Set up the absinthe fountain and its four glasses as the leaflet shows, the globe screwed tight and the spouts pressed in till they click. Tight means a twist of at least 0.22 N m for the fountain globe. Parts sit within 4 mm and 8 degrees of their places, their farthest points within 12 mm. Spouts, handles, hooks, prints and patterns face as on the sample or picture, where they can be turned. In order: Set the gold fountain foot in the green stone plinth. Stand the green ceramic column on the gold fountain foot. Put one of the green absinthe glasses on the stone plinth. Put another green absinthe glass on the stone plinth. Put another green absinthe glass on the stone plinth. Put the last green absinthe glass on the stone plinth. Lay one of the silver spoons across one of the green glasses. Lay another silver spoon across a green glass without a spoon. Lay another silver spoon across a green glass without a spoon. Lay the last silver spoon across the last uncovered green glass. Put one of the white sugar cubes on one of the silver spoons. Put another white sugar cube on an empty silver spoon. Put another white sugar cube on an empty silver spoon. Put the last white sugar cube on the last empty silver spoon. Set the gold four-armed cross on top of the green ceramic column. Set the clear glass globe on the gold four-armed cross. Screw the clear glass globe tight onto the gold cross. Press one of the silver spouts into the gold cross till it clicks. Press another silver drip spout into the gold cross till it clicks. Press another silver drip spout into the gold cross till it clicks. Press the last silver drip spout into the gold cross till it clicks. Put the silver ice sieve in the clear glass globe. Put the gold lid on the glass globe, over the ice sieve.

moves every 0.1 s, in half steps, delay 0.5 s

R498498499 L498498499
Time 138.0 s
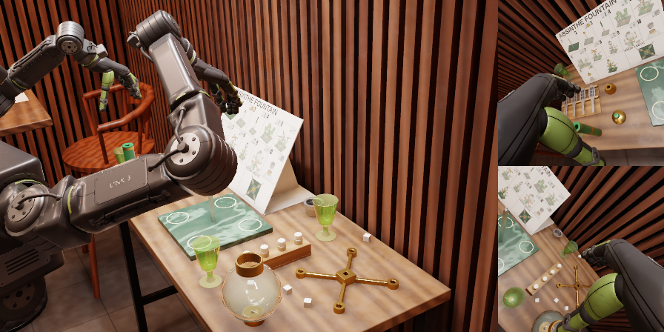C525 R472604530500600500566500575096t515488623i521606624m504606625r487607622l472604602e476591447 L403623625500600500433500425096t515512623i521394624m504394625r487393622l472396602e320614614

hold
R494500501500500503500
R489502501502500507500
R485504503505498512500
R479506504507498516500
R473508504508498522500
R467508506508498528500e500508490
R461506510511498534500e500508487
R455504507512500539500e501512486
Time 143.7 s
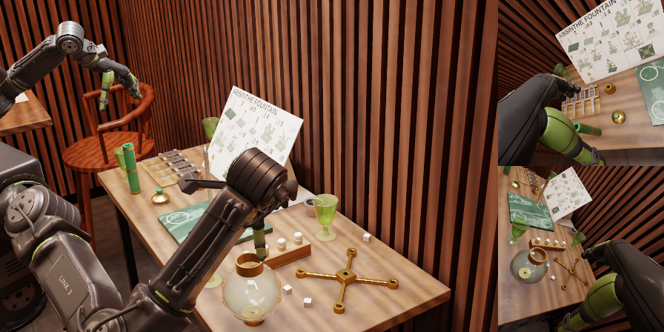C525 R498628453501598521513479597096t515488623i521606624m504606625r487607622l472604602e448634396 L403623625500600500433500425096t515512623i521394624m504394625r487393622l472396602e321614614

hold
hold
hold
R496496502
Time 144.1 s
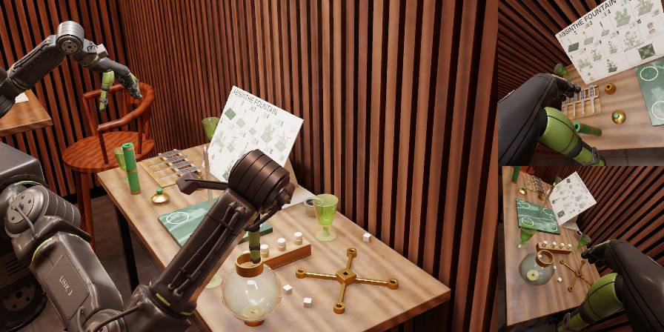C525 R497628452497598521512479597096t515488623i521606624m504606625r487607622l472604602e448635396 L403623625500600500433500425096t515512623i521394624m504394625r487393622l472396602e321614614

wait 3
L476498501501502498500
L449496502501506498500
L418494503501510496500
L397494503501514496500
L385494504502518494500
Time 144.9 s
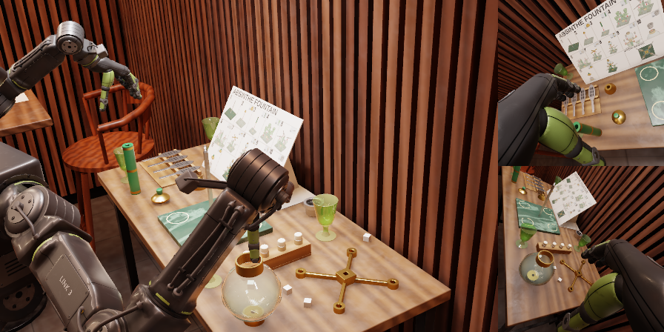C525 R497627452497598521512479597096t515488623i521606624m504606625r487607622l472604602e448635396 L403623625500600500433500425096t515512623i521394624m504394625r487393622l472396602e321614614

L380496505502522494500
L377496502504524493500
L377496502504524493500
L377498502502526491500
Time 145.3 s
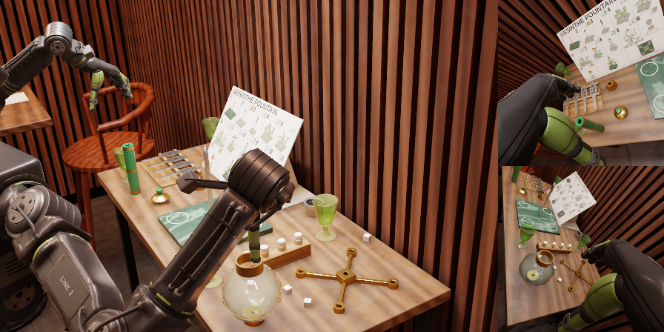C525 R497627452497598521512479597096t515488623i521606624m504606625r487607622l472604602e448635396 L391623625502600501429502429096t515512623i521394624m504394625r487393622l472396602e305617612

L378500504502526491500
L378500504502526491500e407488398
L378502504501526493500
L378504507501524493500
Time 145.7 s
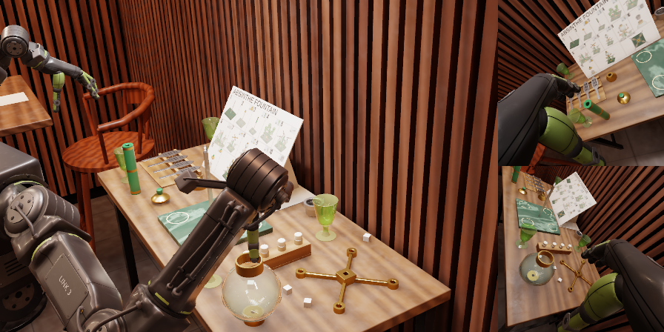C525 R496627452497598521512479597096t515488623i521606624m504606625r487607622l472604602e448635396 L365622626507600503419508442096t515512623i521394624m504394625r487393622l472396602e276619599

L381508506501524493500
L387510506501520493500
L397516506501516496500
L420520507500512497500
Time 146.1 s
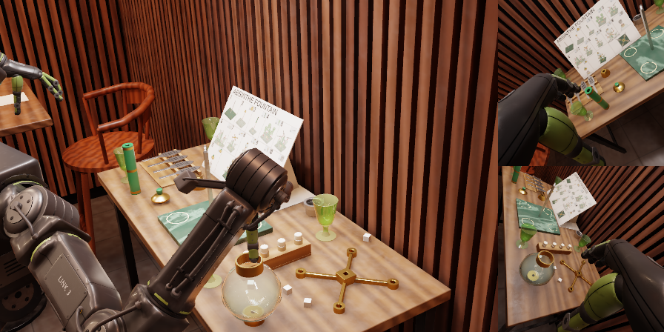C525 R496627452497598521512479597096t515488623i521606624m504606625r487607622l472604602e448634396 L339622626515599503410515459096t515512623i521394624m504394625r487393622l472396602e256617577

L445520507500508500500
L473512504499504502500
L493504502
hold
